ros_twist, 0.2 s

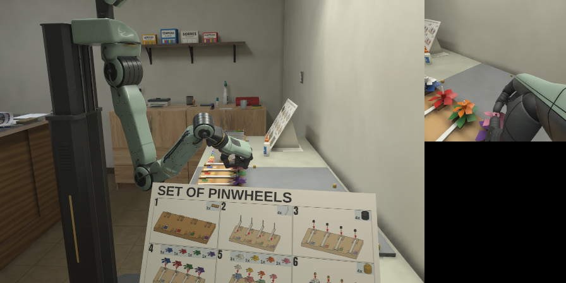R 506 -47 116, -1 46 -89, 98 17 7, 1, tips 22 41 128, 25 68 131, 8 54 76, -13 51 67. Base. Camera 476 -1281 498, -5 97 -22, 100 5 -2

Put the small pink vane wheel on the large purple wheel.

twist: {linear: {x: 0.001, y: -0.002, z: -0.022}, angular: {x: 0.00, y: 0.00, z: 0.00}}
gripper: {position: 0.000}
thumb: {thumb_x: 0.000, thumb_y: 0.000, thumb_z: 0.000}
index: {index_x: 0.000, index_y: 0.000, index_z: 0.000}
middle: {middle_x: 0.000, middle_y: 0.000, middle_z: 0.000}
ring: {ring_x: 0.000, ring_y: 0.000, ring_z: 0.000}
cmd_vel: {linear: {x: 0.000, y: 0.000}, angular: {z: 0.00}}
